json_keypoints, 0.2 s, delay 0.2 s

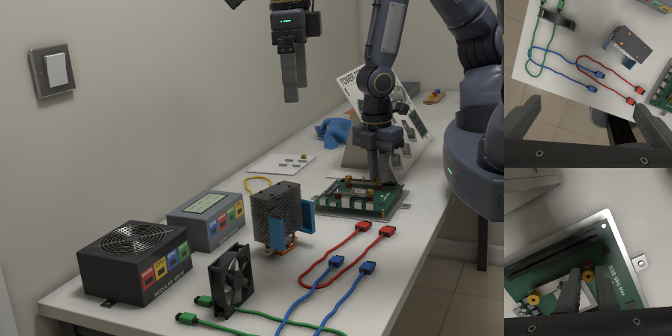R 319 -70 55, 0 0 -100, -79 61 1, 17. L 443 303 343, 0 0 -100, 0 -100 0, 110. Base. Camera 320 1186 500, 22 -93 -31, -98 -20 -10
{"right": {"points": [319.2, -70.2, 175.5, 333.4, -80.8, 55.4, 304.3, -58.4, 55.6]}, "left": {"points": [443.7, 303.3, 462.5, 443.4, 238.3, 342.6, 443.4, 368.3, 342.5]}, "base": [0.0, 0.0, 0.000]}

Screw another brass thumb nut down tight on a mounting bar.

{"right": {"points": [319.1, -70.5, 175.6, 340.1, -82.2, 55.5, 297.6, -57.8, 55.7]}, "left": {"points": [443.7, 303.3, 462.4, 443.4, 238.4, 342.3, 443.4, 368.4, 342.5]}, "base": [-0.1, 0.1, 0.000]}
